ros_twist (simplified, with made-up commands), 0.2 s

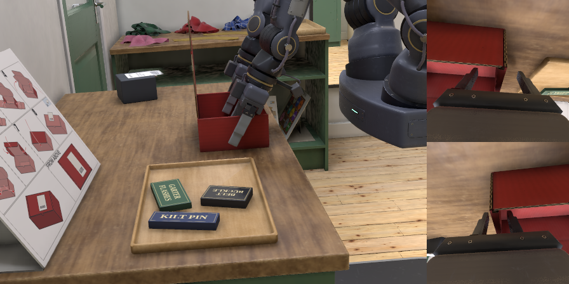R 468 -121 39, 48 0 -88, 0 100 0, 41. L 469 116 39, 48 -1 -88, 0 100 -1, 89. Base. Camera 540 1277 407, -2 -95 -31, -100 4 -6

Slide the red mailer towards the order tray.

right_twist: {linear: {x: -0.068, y: -0.017, z: 0.182}, angular: {x: -0.01, y: 0.16, z: -0.03}}
right_gripper: {position: 0.041}
left_twist: {linear: {x: -0.071, y: 0.029, z: 0.185}, angular: {x: 0.02, y: 0.18, z: -0.02}}
left_gripper: {position: 0.089}
cmd_vel: {linear: {x: 0.000, y: 0.000}, angular: {z: 0.00}}
